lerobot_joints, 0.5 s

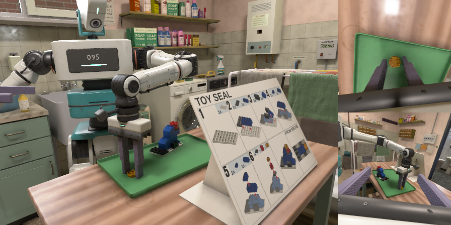R joints 17 48 4 103 -49 80 -60, 424 -192 257, 9 99 -7, 100 -9 0, 128. L joints 85 22 -94 76 -93 83 7, 535 111 17, 0 0 -100, -73 -69 0, 42. Torso joints 333. Base. Camera 1170 96 358, -95 20 -25, 22 98 -4
{"right_j1.pos": 17.3, "right_j2.pos": 47.5, "right_j3.pos": 3.6, "right_j4.pos": 102.9, "right_j5.pos": -48.9, "right_j6.pos": 80.3, "right_j7.pos": -60.3, "right_grip.pos": 100, "left_j1.pos": 85.1, "left_j2.pos": 22.5, "left_j3.pos": -93.6, "left_j4.pos": 76.0, "left_j5.pos": -93.0, "left_j6.pos": 83.4, "left_j7.pos": 7.2, "left_grip.pos": 33, "t1.pos": 332.8, "forward.pos": 0.0, "left.pos": 0.0, "turn_left.pos": 0.0}

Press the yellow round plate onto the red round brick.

{"right_j1.pos": 17.3, "right_j2.pos": 47.5, "right_j3.pos": 3.6, "right_j4.pos": 102.9, "right_j5.pos": -48.9, "right_j6.pos": 80.3, "right_j7.pos": -60.3, "right_grip.pos": 100, "left_j1.pos": 85.1, "left_j2.pos": 22.5, "left_j3.pos": -93.6, "left_j4.pos": 76.1, "left_j5.pos": -93.1, "left_j6.pos": 83.3, "left_j7.pos": 7.3, "left_grip.pos": 0, "t1.pos": 332.7, "forward.pos": -0.1, "left.pos": 0.0, "turn_left.pos": 0.0}
